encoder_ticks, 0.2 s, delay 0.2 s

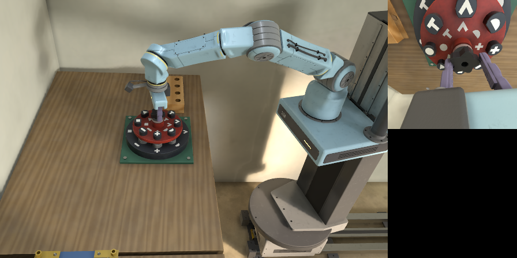R joints -14 59 -42 68 17 78 132, 700 -71 127, 0 0 -100, 6 100 0, 46. Torso joints 580. Camera 926 880 880, -28 -71 -65, -95 31 7
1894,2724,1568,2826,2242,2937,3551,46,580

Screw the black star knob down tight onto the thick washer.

1895,2724,1568,2824,2240,2940,3551,59,580
